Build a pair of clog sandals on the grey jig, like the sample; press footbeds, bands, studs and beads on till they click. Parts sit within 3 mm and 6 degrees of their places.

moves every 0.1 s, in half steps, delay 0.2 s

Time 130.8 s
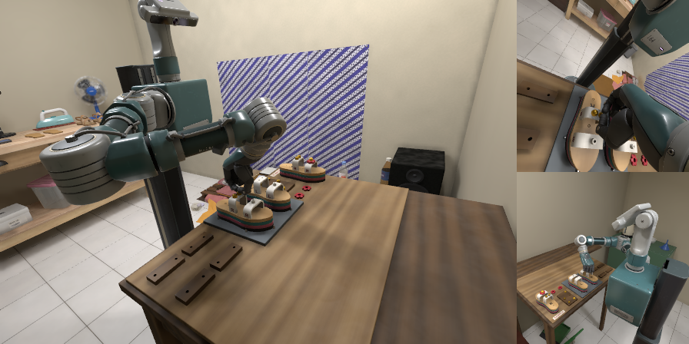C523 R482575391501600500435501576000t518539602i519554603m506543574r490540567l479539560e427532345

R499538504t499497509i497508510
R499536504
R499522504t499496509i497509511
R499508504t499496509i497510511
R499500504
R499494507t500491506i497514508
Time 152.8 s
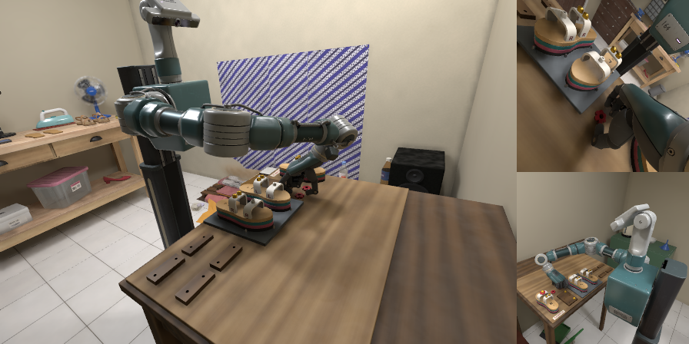C523 R524594418497600501404497527023t517520607i517573608m506543574r491540566l479539560e481531379

R497510503t500503500i501495500
R497508503
Rt500504500i500495500
Ri500495500
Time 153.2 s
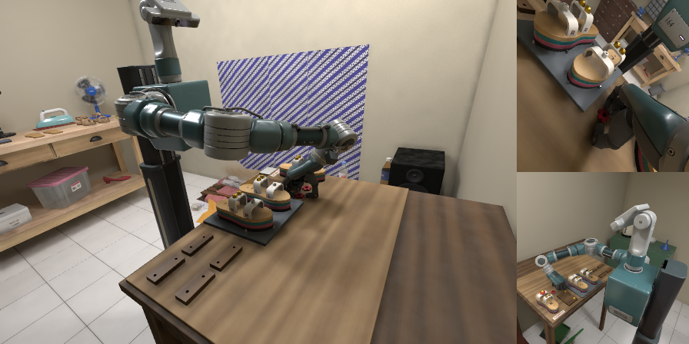C523 R524596418497600501404497527020t517521606i517569607m506543574r491540566l479539560e481532379

Rt500504500i500495500
Rt500504501i500495501
Rt500504501i500495501
Rt500501500i500499499
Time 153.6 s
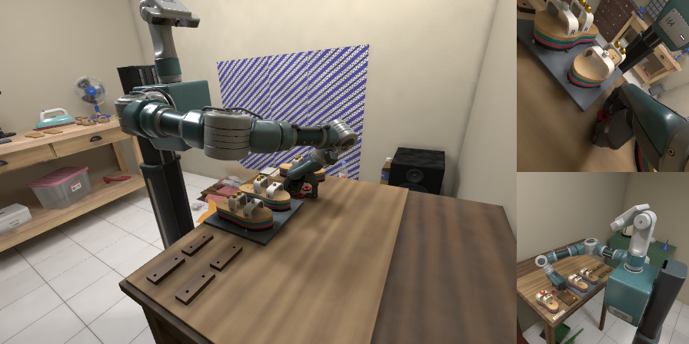C523 R524596418497600501404497527015t517524606i518565608m506543574r491540566l479539560e481532379

Rt500502499i500498498m500500497r500500497l500500498
hold
R497502503t500503500i500496499m500500497l500500497
R496498502m500500497r499500497
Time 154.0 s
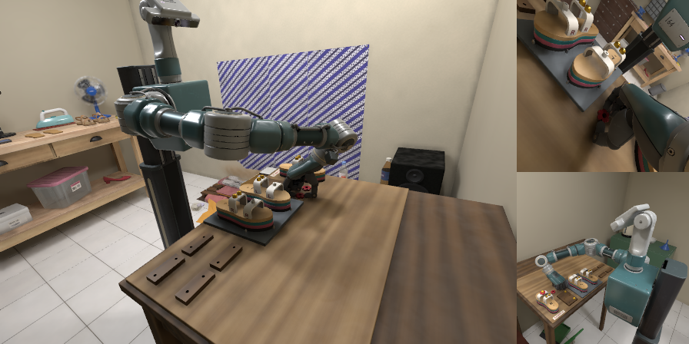C523 R524596418497600501404497527014t517525605i518565607m506543572r491540564l479539558e481532379

R496490502m500500497l500500498
R496484502e499486499
R499470501500502500500m500500498r500501498l500501498
R496460499500506500500
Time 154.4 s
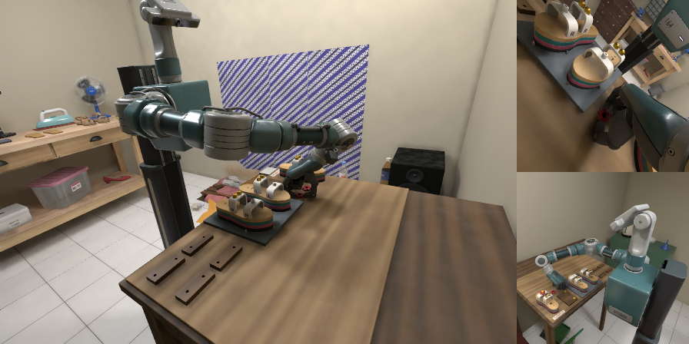C523 R524595418497600501404497527013t517526607i517565608m506544568r490540561l479539556e481531379

R488442492500520500500
R479430481500534500500
R471430470500550500500e447468437
R463444466500560500500
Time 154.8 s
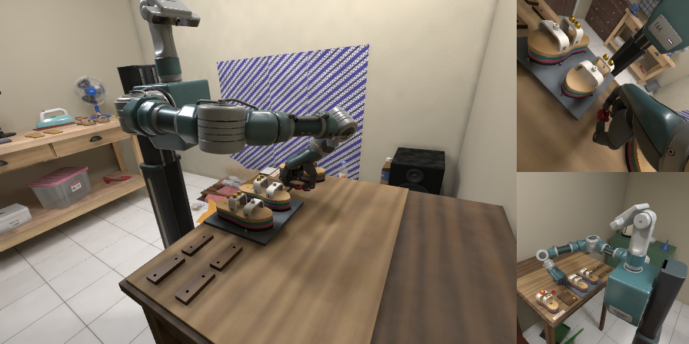C523 R522586416497600501407497536013t517526607i517565608m506544567r490541560l479540554e479527376

R460456463500566500500e421478429
R460466463500566500500e418482435
R463472463500566500500
R462478465501566501500
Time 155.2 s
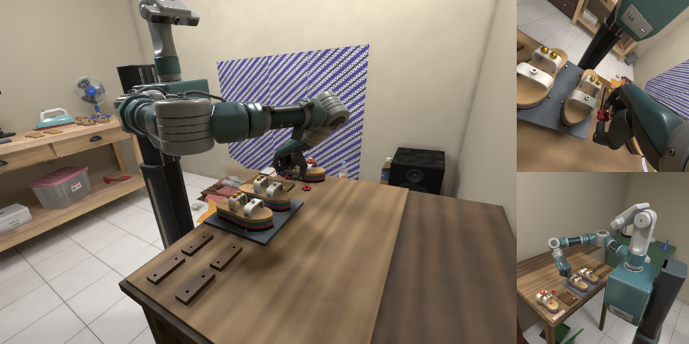C523 R515575409498600502430497572013t517526607i517565608m506544567r490541560l479540554e465521362

R460484463501566501500
R462486462500566500500e398494457
R462490462500566500500e394490464
R462492465501566499500
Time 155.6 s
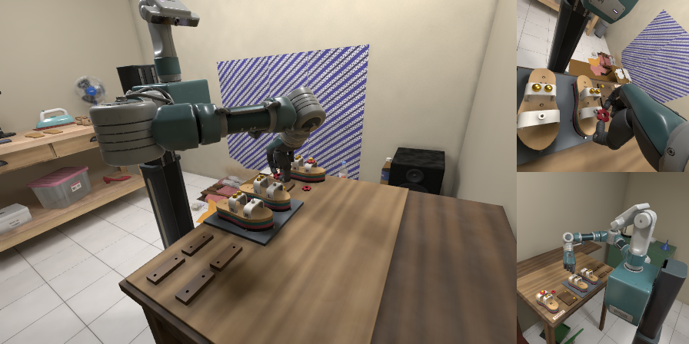C523 R507571401499600503471497596013t517526607i517565608m506544567r490541560l479540554e446520350

R462496465501566499500
R460498463500566500500
R460504463500566500500
R462508465500564500500e397504500
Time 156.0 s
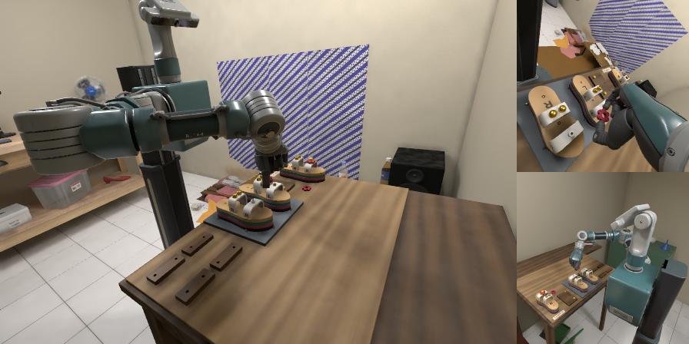C523 R500569393501600504518496598013t517526607i517565608m506544567r490541560l479540554e423519344

R466512469500558500500e408502505
R472514474500548500500
R481520482500536500500
R488520489499522501500
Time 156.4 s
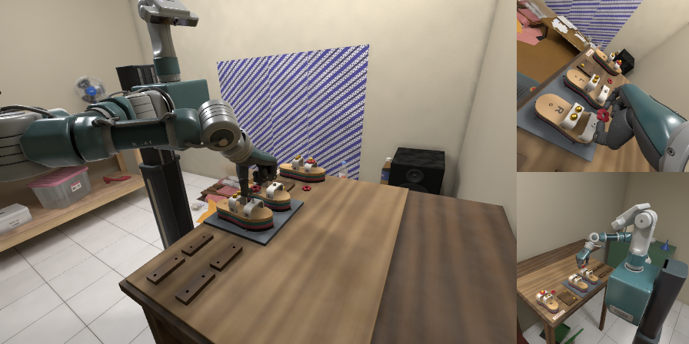C523 R492571385502600503558496581013t517526607i517565608m506544567r490541560l479540554e403520344

R493512496497510500500
R497504500499504499500
hold
hold
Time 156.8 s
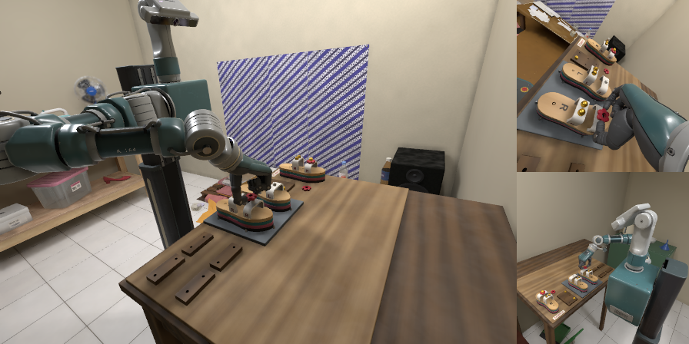C523 R490575383503600502569497572013t517526607i517565608m506544567r490541560l479540554e395521345

R502502504500504506500
R503504506502508510500
R504504504502508507500
hold
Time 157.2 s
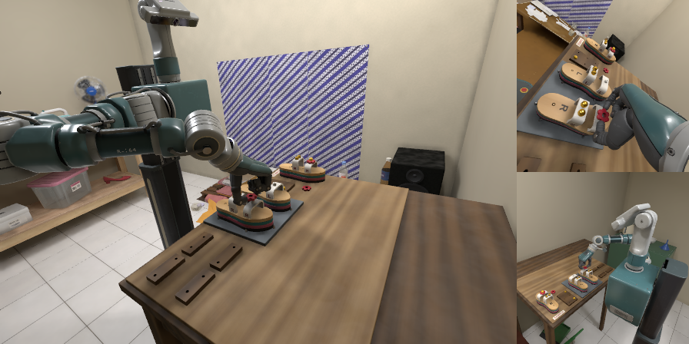C523 R490575383501600503571498571013t517526607i517565608m506544567r490541560l479540554e395521345

R500502503500500500500
R502504504
R503504503
R503504503
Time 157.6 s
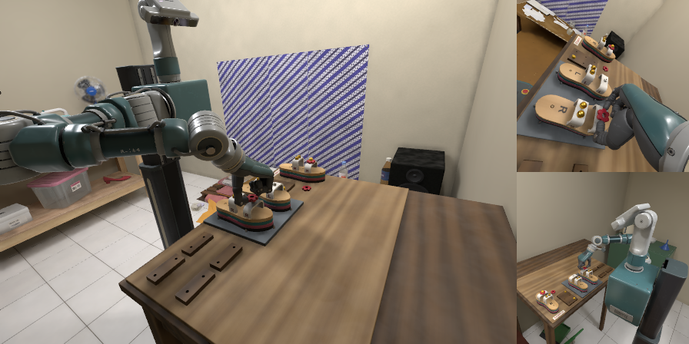C523 R491576383499600504573499569013t517526607i517565608m506544567r490541560l479540554e397521345

R500504503
R499506504
hold
hold
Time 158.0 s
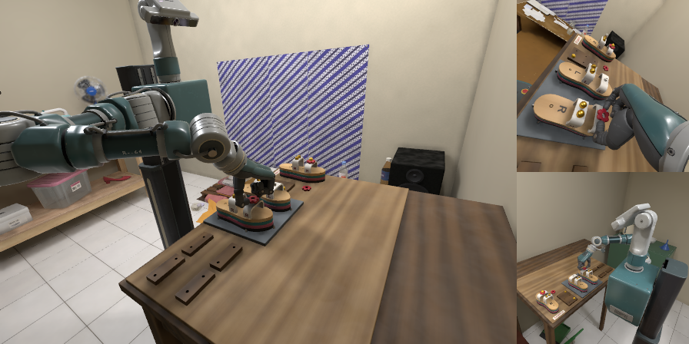C523 R491577383499600504572499569013t517526607i517565608m506544567r490541560l479540554e398521345

hold
R499500501t500507496i502490496
R499504501t500508496
R500504503t500503499i501496499
R500504503t500499500i499500500
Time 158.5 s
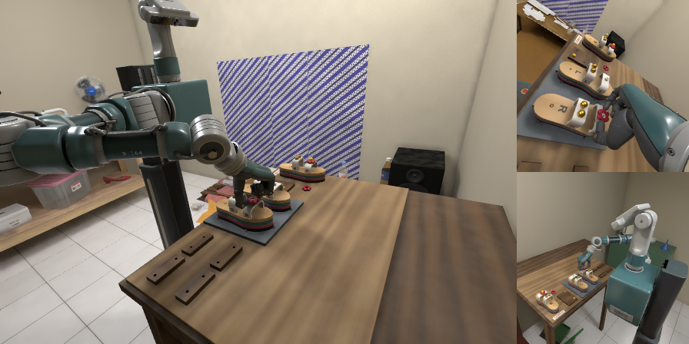C523 R491578383499600504572499569013t517526607i518565608m506544567r490541560l479540554e397521345

Rt500498500i500501500
R500498503t500497500i500502500
R502484504t500497500i500503500
R506468511500502500500t499494500i499507500m500500501r500500501l500500501
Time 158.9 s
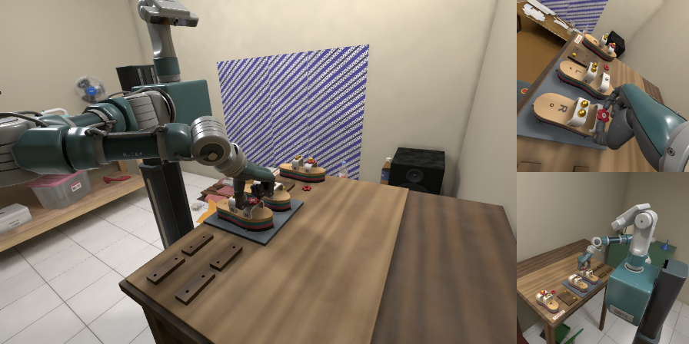C523 R491578383499600504572499569015t517525607i518566608m506544567r490541560l479540554e398522344

R527462536499508499500t499497500m500500504r500500502l500500502
R552468565499516499500m500500505r500501503
R576482589500522497500m500500505r500501503l500500502e593474496
R589496601500526497500r500500502e613468501
